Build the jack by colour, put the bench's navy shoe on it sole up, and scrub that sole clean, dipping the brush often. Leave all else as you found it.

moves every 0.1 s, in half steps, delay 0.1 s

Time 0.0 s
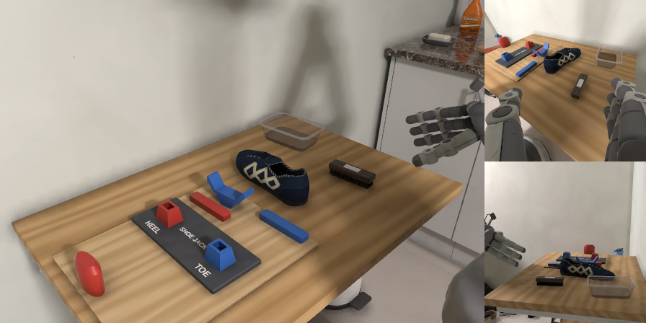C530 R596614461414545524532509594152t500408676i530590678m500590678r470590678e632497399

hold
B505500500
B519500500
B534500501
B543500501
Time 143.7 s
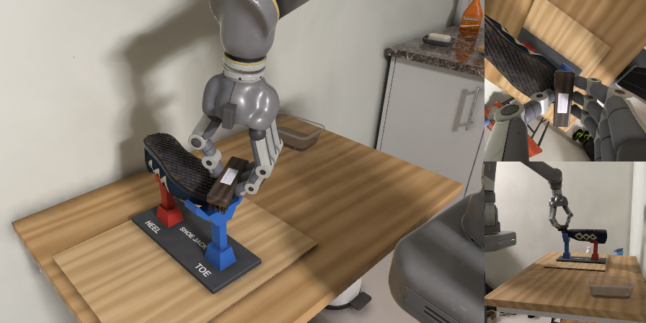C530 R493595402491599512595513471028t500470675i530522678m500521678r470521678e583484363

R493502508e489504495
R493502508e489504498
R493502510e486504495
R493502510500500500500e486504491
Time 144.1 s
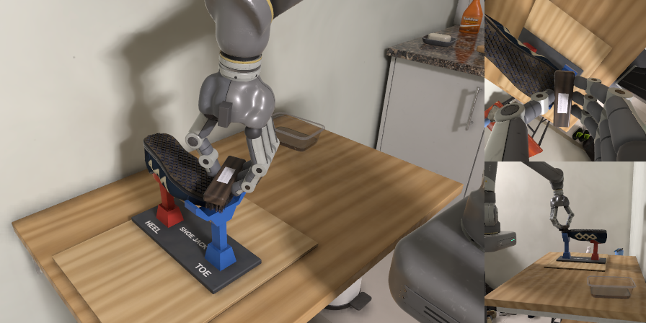C530 R492595403491599512595512471028t500470675i530522678m500521678r470521678e581484362

R494502509e486504491
R493500510e485504489
R493500510e485504489
R493502508e485506489
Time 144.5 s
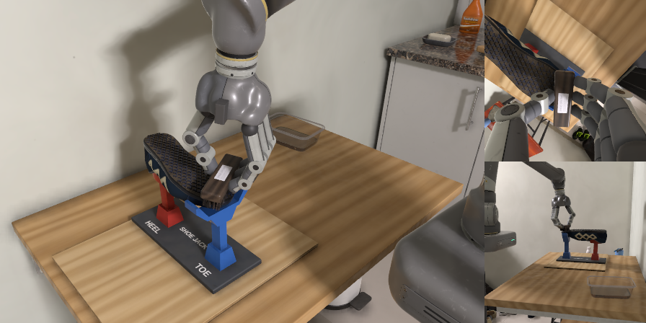C530 R491595404491599512595512471028t500470675i530522678m500521678r470521678e579485361

R493502508502500499500e486506491
R493500510
R491500511500502500500
R491500509
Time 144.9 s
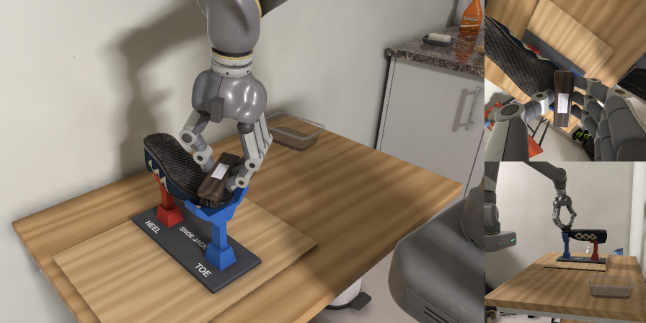C530 R489595405492599511595511471028t500470675i530522678m500521678r470521678e576486359

R491502509
R489500513500500500500
R483500520498500497500
R476500525496500495500
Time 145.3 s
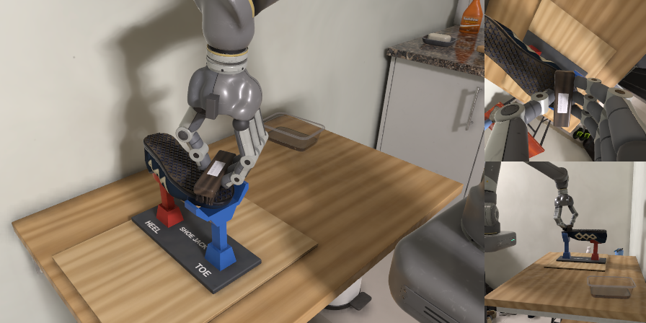C530 R487594408493599510595510471028t500470675i530522678m500521678r470521678e571487357

R473500524496500498500e454514499
R476502525496500498500e466508518
R477502527496500498500e471506531
R474502526496502498500e474506539
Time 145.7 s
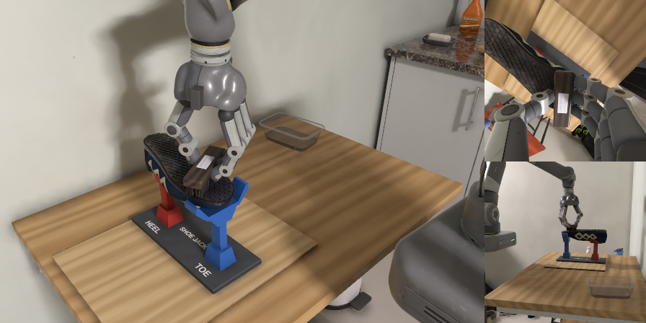C530 R482594412495600506596506471028t500470675i530522678m500521678r470521678e563489360

R473500527496502498500e477506544
R472500530e481504546
R482500523e490502530
R491502511e495500511
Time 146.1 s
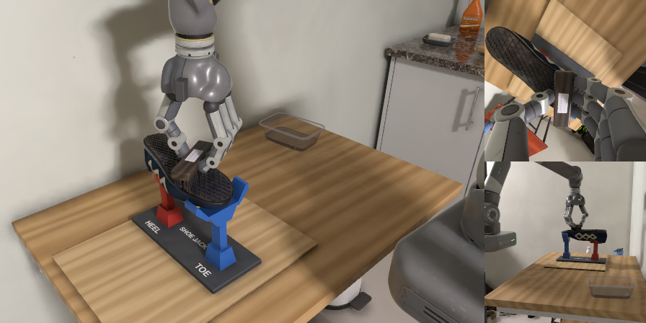C530 R477593417497600503595504470028t500470675i530522678m500521678r470521678e559490368

R498502504
hold
hold
hold
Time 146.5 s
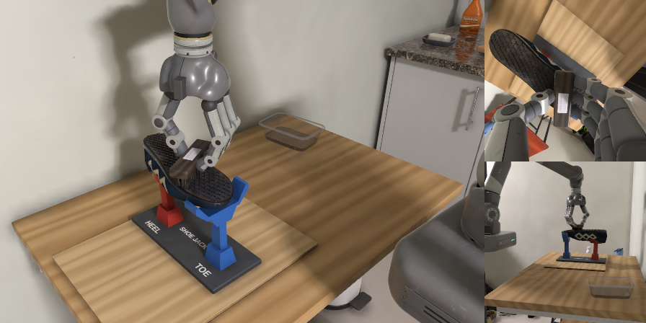C530 R477593417496600504595505470028t500470675i530522678m500521678r470521678e560490369

R500498503
R500486503e499484498
R500468503e499466498
R500454500e502456499
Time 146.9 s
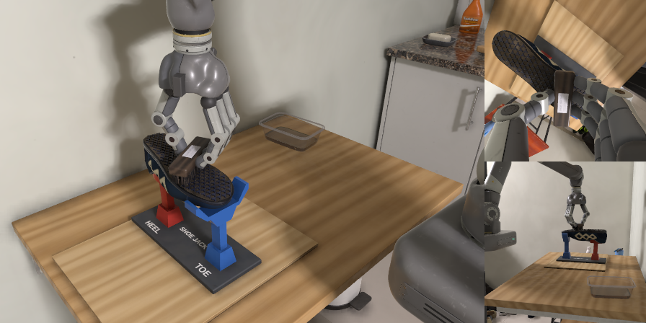C530 R477590418496600504595505470028t500470675i530522678m500521678r470521678e559486369

R502446499e504456499
R500450500e503458500
R500456500e500460500
R500462500e500460500
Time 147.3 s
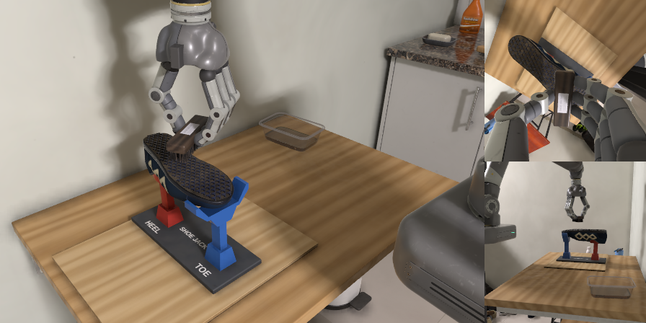C530 R477579418496600504595505470028t500470675i530522678m500521678r470521678e560477369

R500460500e500460500
R501460502e500460500
R500462500e500460500
R500472500e496462501
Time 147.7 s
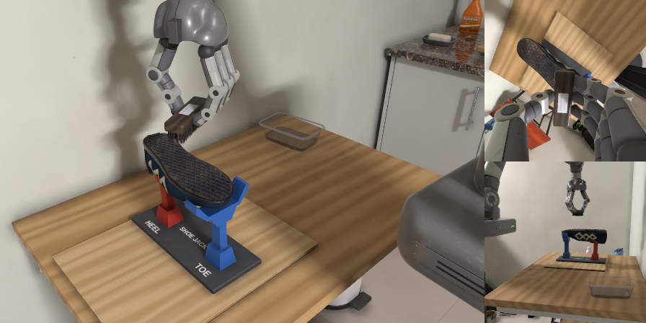C530 R477570418496600504595505470028t500470675i530522678m500521678r470521678e560468369

R500486500e494476499
Re497492500
hold
hold
